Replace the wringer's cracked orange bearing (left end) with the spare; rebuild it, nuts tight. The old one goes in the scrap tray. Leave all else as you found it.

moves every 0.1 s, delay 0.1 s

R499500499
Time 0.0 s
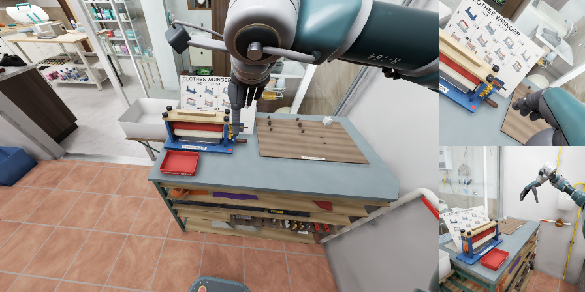C546 R512552329500600500514500599096t515488623i521606624m504606625r487607622l472604602e588516287

R498497499
R498490499e501491500
R498481499e501482500
R499477499e501478500
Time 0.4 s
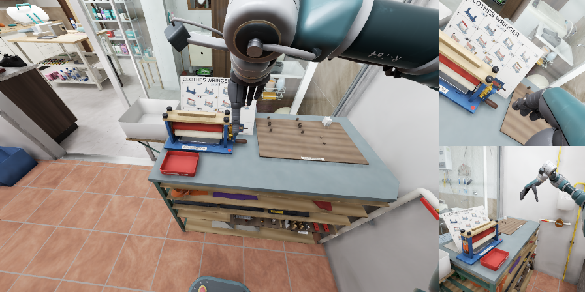C546 R511552329500600500514500599096t515488623i521606624m504606625r487607622l472604602e588516286

R499480498e501480500
R499486499e501486500
hold
hold
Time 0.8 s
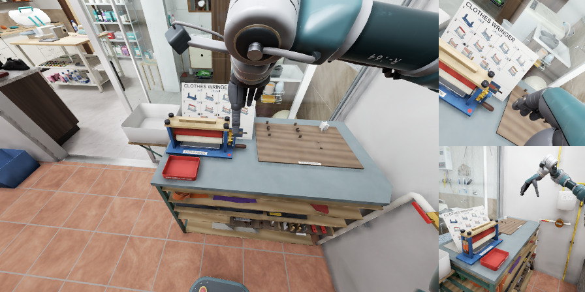C546 R512552329500600500514500599096t515488623i521606624m504606625r487607622l472604602e588517287

hold
hold
hold
B502504500
B506511501
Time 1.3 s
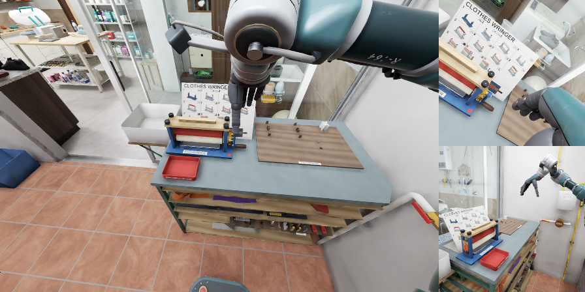C546 R511552329500600500514500599096t515488623i521606624m504606625r487607622l472604602e588516287

B512521502
B518531503
B523541504
B527548504
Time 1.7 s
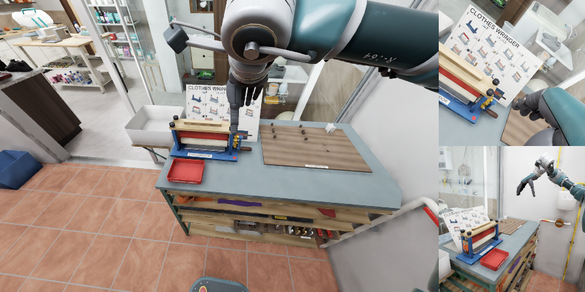C546 R511552329500600500514500599096t515488623i521606624m504606625r487607622l472604602e586516288

B530553505
B532557505
B533560506
R499499498 B534562506
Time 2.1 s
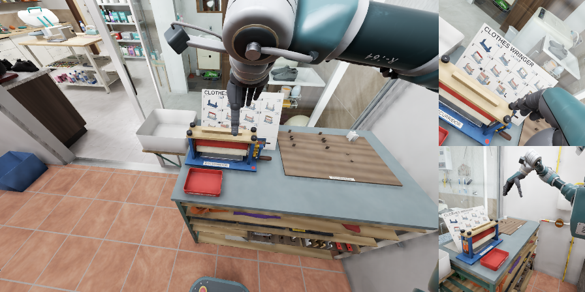C546 R511552329500600500514500599096t515488623i521606624m504606625r487607622l472604602e588516287

B534561506
B533559505
B531554504
B527549504
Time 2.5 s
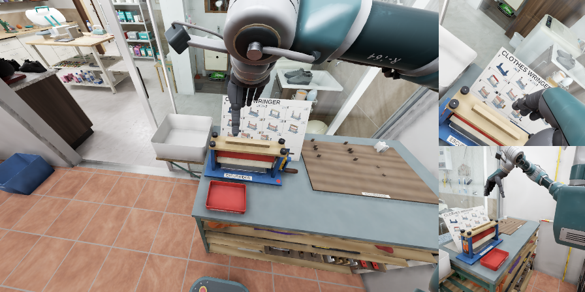C546 R512552328500600500514500599096t515488623i521606624m504606625r487607622l472604602e589516286

B523542504
B519534503
B515525502
B509516501
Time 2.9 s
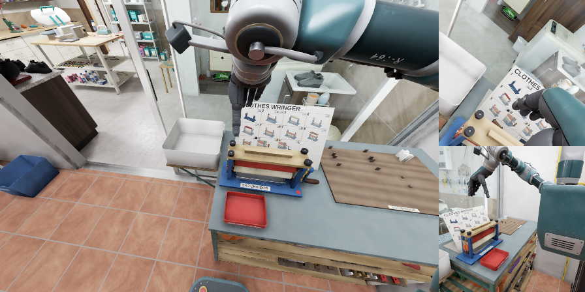C546 R512552328500600500514500599096t515488623i521606624m504606625r487607622l472604602e589516286

hold
hold
hold
hold
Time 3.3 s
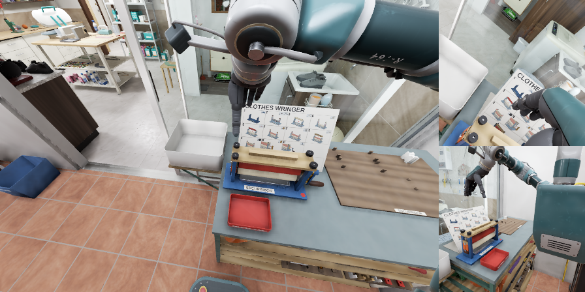C546 R512552328500600500514500599096t515488623i521606624m504606625r487607622l472604602e588516286

hold
hold
hold
hold
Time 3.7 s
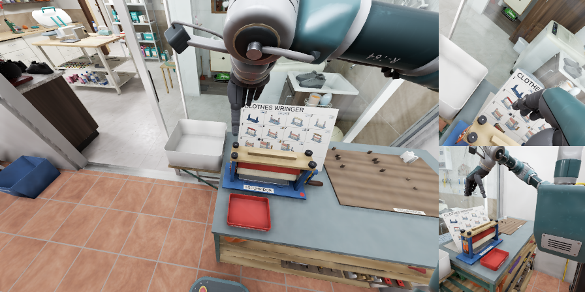C546 R511552329500600500514500599096t515488623i521606624m504606625r487607622l472604602e588516286

hold
hold
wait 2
Ri501500500r500489501l500498501
Ri502500500m501500500r500458494l502476507
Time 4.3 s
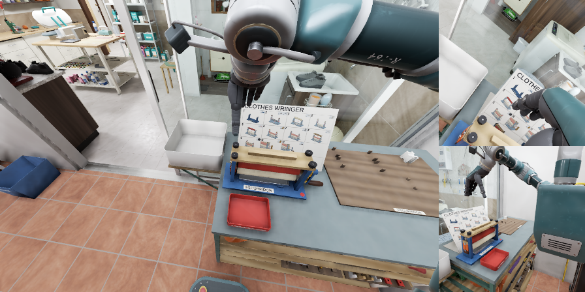C546 R511552329500600500514500599096t515488623i521606624m504606625r487607622l472604602e588516286

Rm502500500r502436467l506446496
Ri502500500m502500500r503447447l507438468
Rr502475452l504460454
hold
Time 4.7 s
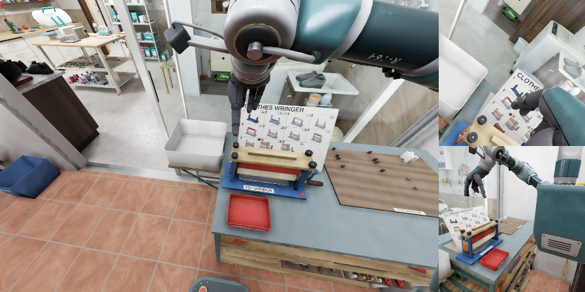C546 R511552329500600500514500599096t515488623i523605624m506606625r490540582l478542588e588516286

Rl501500485
Rr500500498l501500497
R498500499l501500498
R496502498499500502500
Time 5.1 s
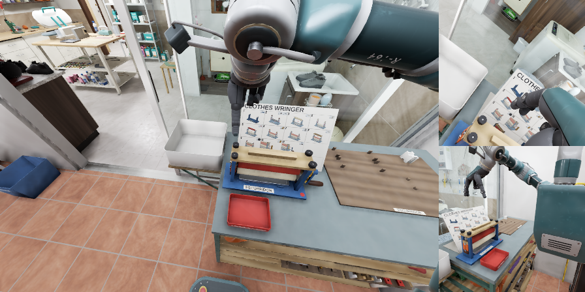C546 R511552329500600500514500599096t515488623i524605624m506606625r490540567l479539563e588516286

R492505496497501506500l500500498
R489509493494502510500l500500498e505508501
R485512490491502513500e506508500
R480513487489503517500e507510500
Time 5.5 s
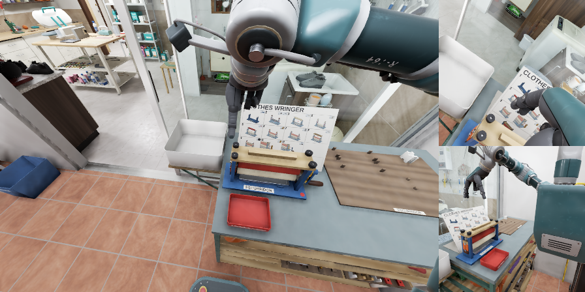C546 R508555327490599494515507599096t515488623i524605624m506606625r490540567l478539561e589519287

R476514484486505521500e508514501
R473513482482508525500e509517502
R470510479478510528500e511519501
R468505477475513531500e512521500
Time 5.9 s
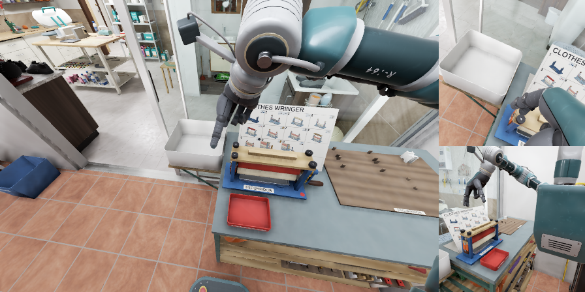C546 R497560320459588476517534592096t515488623i524605624m506606625r490540567l478539560e592525288

R467499476470516533500e512524500
R467491478465519534500e513525499
R469483482460521535500e513527498
R473475489456523536500e512528497
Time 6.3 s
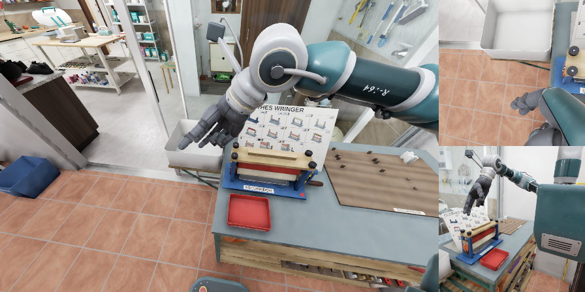C546 R482557310419543461510577563096t515488623i524605624m506606625r490540567l478539560e597534288

R477466496452525535500e512525496
R481457505447525534500e509521497
R486451515444525534500e506517498
R492449526441524534500e504515499
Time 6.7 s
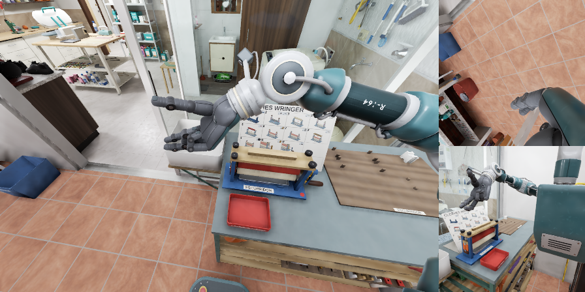C546 R473539311403477488477597500096t515488623i524605624m506606625r490540566l478539560e600542287

R499452534439523533500e502512500
R506459541436521533500e501512501
R512468546435519533500
R517482550434518533500
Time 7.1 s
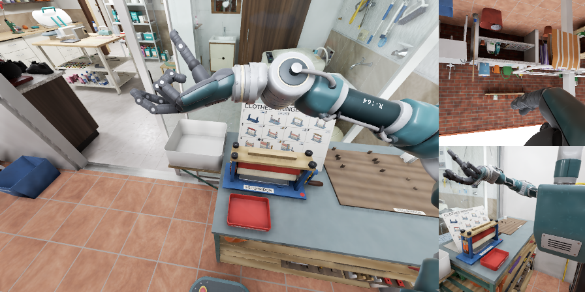C546 R475520329428454553430547446096t515488623i524605624m506606625r490540566l478539560e600545287

R519496550434518532500
R519509547435518531500
R517521542437518529500
R514532535440518526500e494496505
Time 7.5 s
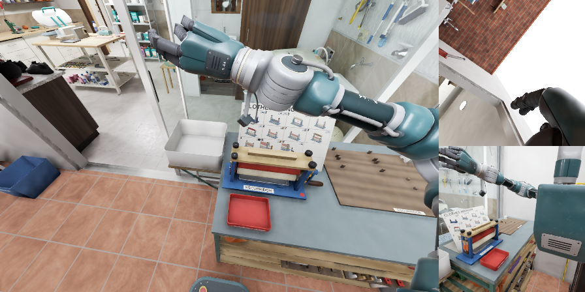C546 R484522351460501592415462463096t515488623i524605624m506606625r490540566l478539560e599546288

R511539527444520523500e493489505
R510542518448522520500e491488506
R510544510451524517500e490485506
R511543503455525513500e488482506
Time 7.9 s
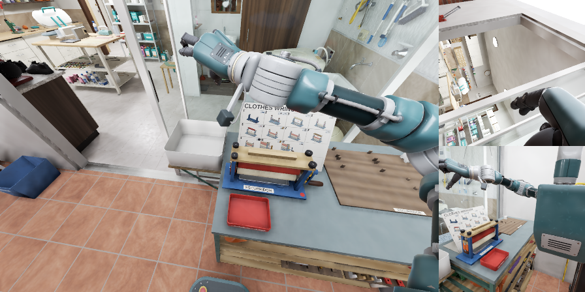C546 R491540361476560576433433531096t515488623i524605624m506606625r490540566l478539560e595542291

R513541497460526510500e488481505
R514538492465527507500e489481504
R515533489470527504500e489480503
R516528486474526502500e489483503
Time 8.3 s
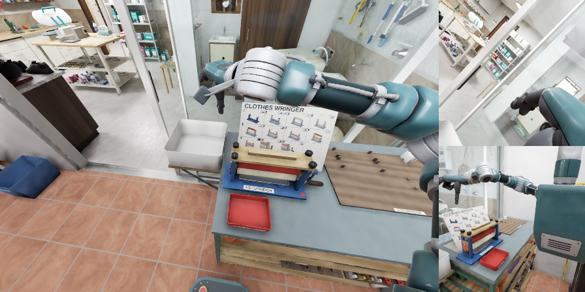C546 R498559358487590541464457583096t515488623i524605624m506606625r490540566l478539560e591534292

R516524484477524501500e490484502
R516520484481522499500e491485501
R515515484484520498500e491487501
R513511485487518497500e493490501
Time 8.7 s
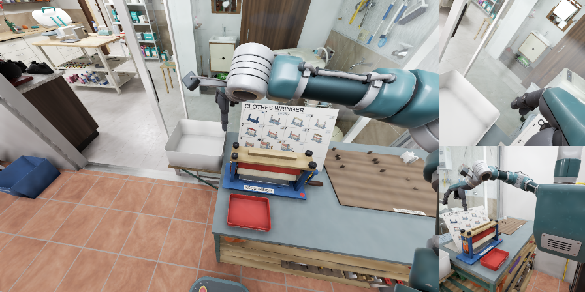C546 R505569351495599515496485599096t515488623i524605624m506606625r490540566l478539560e587528293

R510508487490515497500e493491501
R508506489493512498500e496493500
R506504492495508498500
R503502495497505498500
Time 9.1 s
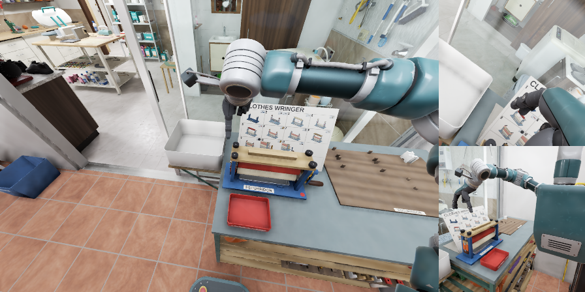C546 R510572346499600502516498599096t515488623i524605624m506606625r490540566l478539560e585525293

R500501497498502499500
hold
hold
hold
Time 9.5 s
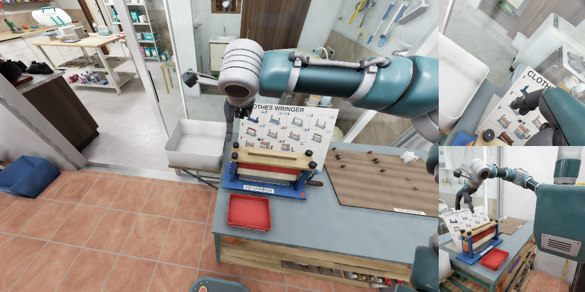C546 R511573345500600500519500598096t515488623i524605624m506606625r490540566l478539560e585525293

hold
R498499499
R497499498
hold
R498499499
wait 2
R499503499500506500500t500504501i500493501m500496500
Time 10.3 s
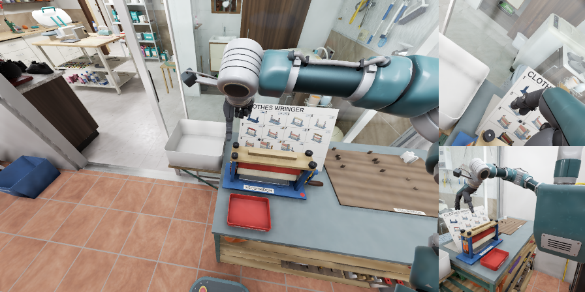C546 R511572345500600500519500598096t515488623i524605624m506606625r490540566l478539560e585525293

R500507499500513500500t500510501i500487501m500490500
R502513499500524500500t500511501i500486501m500488500
R504519499500534500500t500512500i500488500m500488500e477498512
R504524499499543499500t500512500i500489500m500488500e469499516
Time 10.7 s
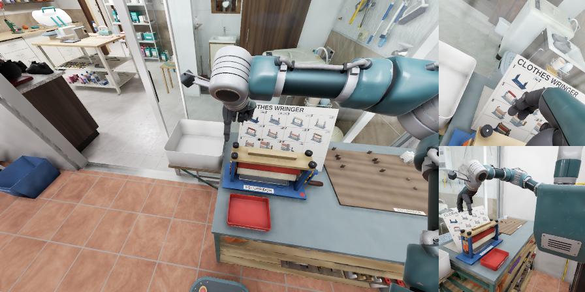C546 R512577345499600500549500587078t515499624i524590626m506594625r490540566l478539560e578524297

R505526499499548499500t500513500i500489500m500488500e461488513
R506528499500551499500t500514500i500489500m500488500e460491512
R506527499500552499500t500512500i500489500m500488500e463495510
R506528498499552500500t500510500i500495500m500489500e465503511
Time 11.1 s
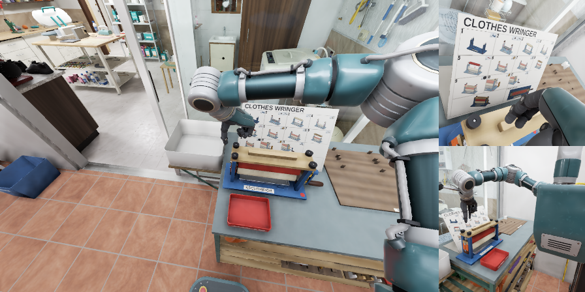C546 R515588345500600500594500535048t515515624i524577626m506580625r490540566l478539560e563522302

R506526499500551500500t500502500i500496500m500495500e467504510
R504524499500546499500t500502500m500497500e476513510
R502521499500540499500t500502500i500497500m500498500e482515509
R501517499499529500500t501514497i499492498m500492498r500501498l501501498e488513507
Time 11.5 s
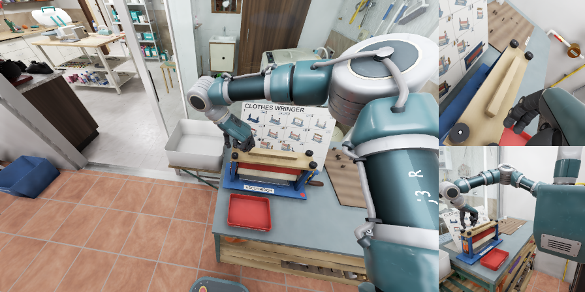C546 R517599345500600501595500469038t515519624i524572626m506573625r490540566l478539560e553525305

R499511499500519500500t500501500i500499500m500499500r500501500l501500499e489504503
R499505498500509500500t500499500i500502500e493499500
Rr500500501
R499499499
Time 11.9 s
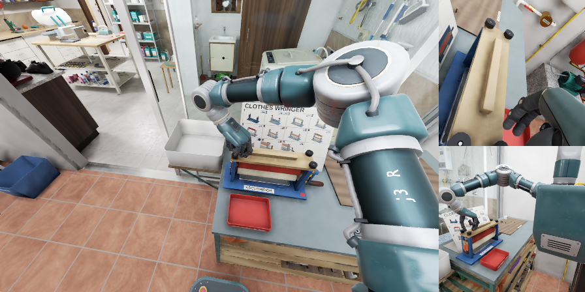C546 R517601345500600500588500453035t515522624i524572625m506572625r490541566l479539559e550525306

hold
R499501499
R497506497e496501501
R495511496e492498500
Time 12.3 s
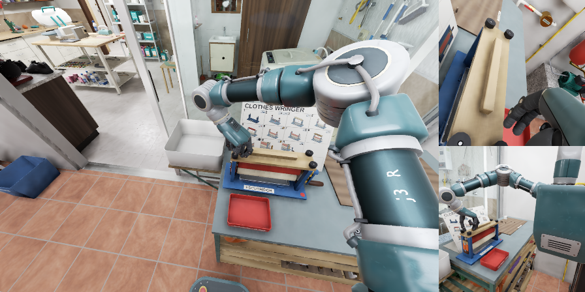C546 R517603345500600500588500453036t515522624i524572625m506572625r490540566l479539559e550525306

R496514496e491500501
R497513498e494503501
R499508499e497504501
R499503499e499503501
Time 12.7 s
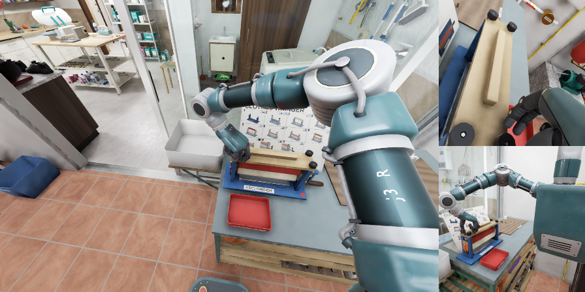C546 R516608344500600500589500453036t515522624i524572625m506572625r490540566l479539559e547526306

Re500501500
hold
Rt500502500i500497500m500497500
Rt500505500i500495500m500495500
R500499499500499501500
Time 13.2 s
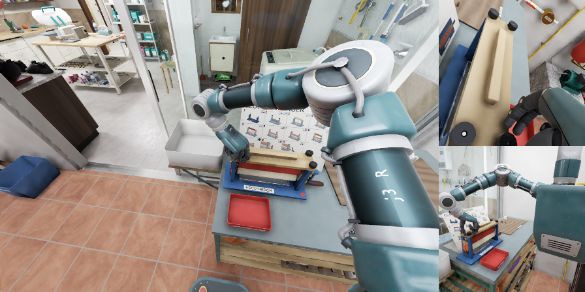C546 R516608344500600500589500454034t515522624i524571625m506571625r490540566l479539559e547526306

R500499499500498501500i500495500m500495500
R500499499500498500500t500503500i500495500m500495500
R499500498500497500500t500498500i500495500m500495500
R499500498501496500500i500495500m500495500
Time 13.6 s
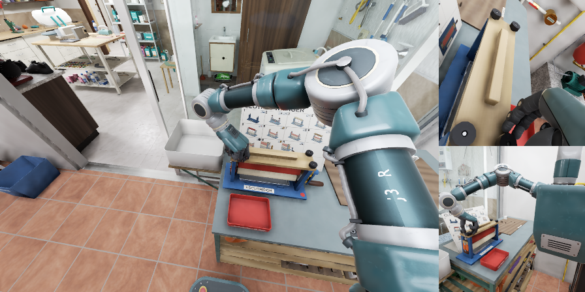C546 R516608344500600500590500456024t515526624i524565625m506564625r490540566l479539559e548525306

R499500498501493500500i500495500m500495500
R499499499500489500500i500497500m500495500
R499500499500479500500i500500499m500495500
R498500500501469500500m500494499
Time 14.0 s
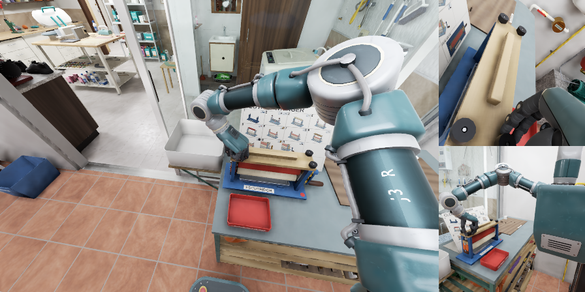C546 R516608344499600500595501468022t515523624i524561626m506559626r490540566l479539559e549524305

R498500499501458500500t500508499i499495499m500497498r500500499e516493495
R499500500501449500500t501517496i498490498m500493496r500500497l500500498e531502496
R499499501501444500500t502523493i498486496m500491494e544512496
R498499501501443500500r500500497l501500497
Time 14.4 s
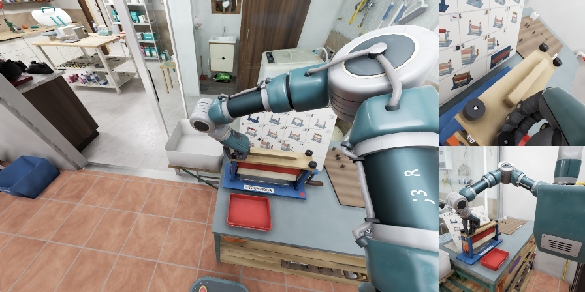C546 R517608344499600500595501530016t515528624i523562626m506556625r490540565l479539558e561524304

R497499500502443500500t502520494i498485495m499491496r500500497
R496498499502442500500l501501497
R496498498501442500500r500500497e547499477
R496498498501443500500m500490495r500500497l500500498e547501474
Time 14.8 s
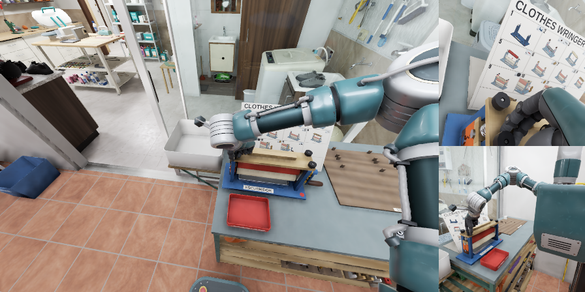C546 R516608344500600501544500590014t515530623i524562626m505556625r490540561l479540555e578523296

R496498497500444501500t503518494i497483494l500500498e544504473
R496498496500446501500r500501497l500500498e537504475
R496498495500454501500e524501482
R496498494501464501500e514498488
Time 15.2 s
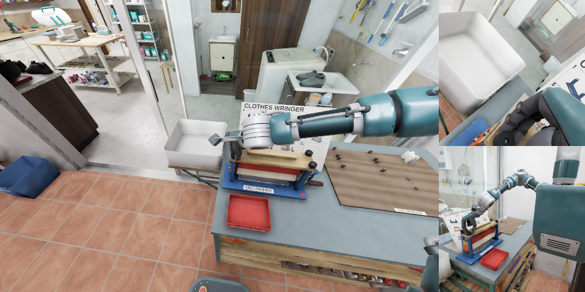C546 R516608344500600500468500595015t515530623i524563626m506557625r490540558l479540553e591523286

R496499494500470501500r500501499l500501499
R497498494500471501500
R497498494500472501500e511517498
R497498494500473501500m499488494r499501499l500501499e518537500
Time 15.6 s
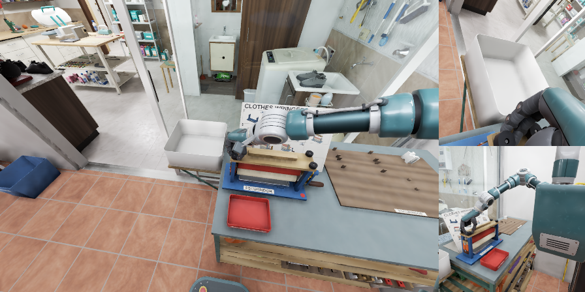C546 R516608344500600501431499572015t514530623i524563626m506557625r490542557l478541552e595525284

R498498494499472500500e518548502
R498498494499471500500e513552504
R498498494499465500500e505557508
R500498494499457500500e494557514
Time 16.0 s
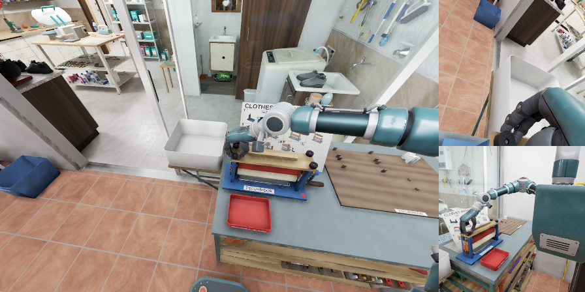C546 R516608344500600502408499539015t514530623i524562626m506557625r490542556l478542551e600544285

R500498494498450500500t505517495r500501499
R501498494498446500500
R501498493499443499500
R502499494499442499500e454506530
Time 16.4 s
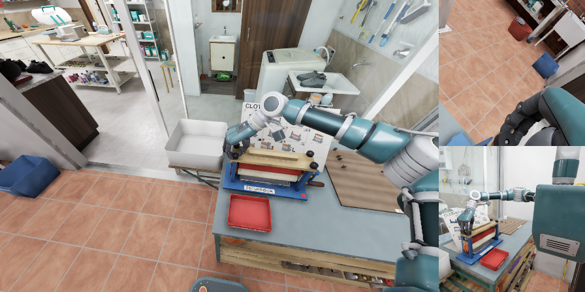C546 R516608344499600502405500469015t514530624i524562626m506557625r490543556l478542551e591557295

R503499494499442499500e450494530
R504499495499442499500t506519494e449490526
R504499496500442498500e451494522
R505499497500443498500e454489517
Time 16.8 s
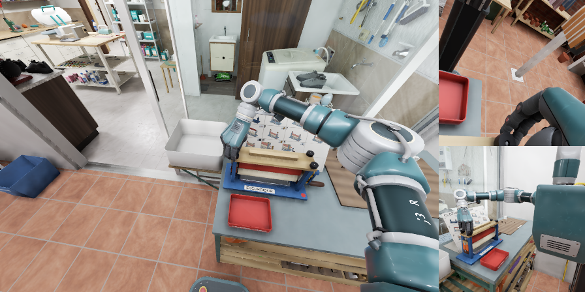C546 R516607344498600502458501409015t513529624i523560626m506556625r490543556l478542551e572554305

R505499498500443498500e460484512
R505499498500443498500t507521493m500491495e466477508
R504499499500443498500e474478504
R504499500501444498500e483482502
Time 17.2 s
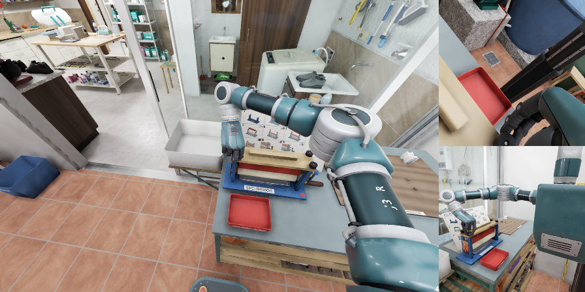C546 R516608344498600501537502407015t515528624i523560626m506555624r490543556l478542551e559547309

R504499500501459498500e494491500
R503499500500480498500
hold
hold
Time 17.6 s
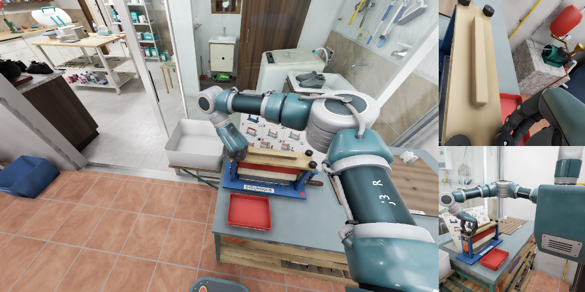C546 R516608344499600500576501435015t516528624i523560626m507555624r490543556l478542551e557544310

R500500499500500500500
hold
Rt504521493m499492496
hold
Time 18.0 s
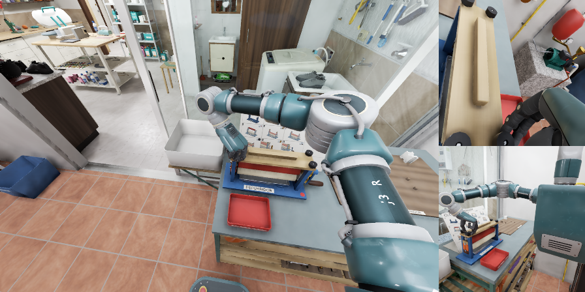C546 R516608343499600500577501436015t516528624i524561626m506555624r490543556l478542551e556544310

R499500499500500500500
hold
Rm499493497
hold
R499500499500500500500
hold
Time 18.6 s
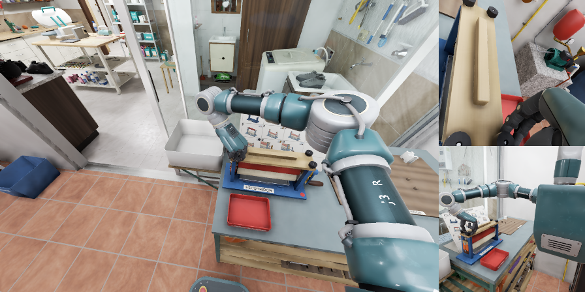C546 R515608343498600500577502437014t516528624i524561626m505554624r490543556l478542551e557544310

Rt503520493m501495497
hold
hold
R500499500500509499500t501512497i499491497m499497499
R502499501500517498500t500501500i500499500m499499500
